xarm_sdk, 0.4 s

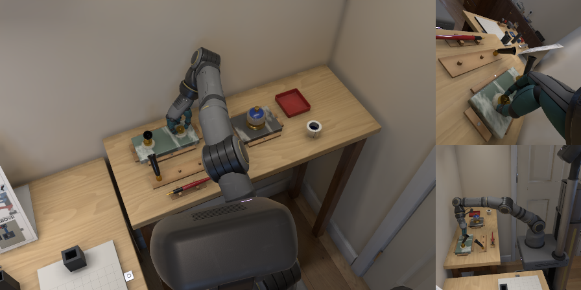R 539 33 41, 0 -1 -100, -17 99 -1, 12, tips 13 22 105, 13 57 106, 6 36 62. Base. Camera -182 220 941, 55 -23 -80, -41 -91 -2
arm.set_servo_cartesian([539.5, 33.2, 41.0, -179.6, 0.0, -170.1])
arm.set_gripper_position(123)
arm.move_thumb(13.1, 22.4, 104.5)
arm.move_index(12.9, 56.9, 105.6)
arm.move_middle(5.6, 36.2, 61.8)
base.move(0.0, 0.0, 0.0)

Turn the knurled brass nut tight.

arm.set_servo_cartesian([539.7, 32.8, 40.6, -179.7, 0.4, -203.1])
arm.set_gripper_position(0)
arm.move_thumb(13.0, 29.9, 102.6)
arm.move_index(13.8, 49.2, 103.6)
arm.move_middle(5.6, 36.2, 58.8)
base.move(0.1, 0.0, 0.0)
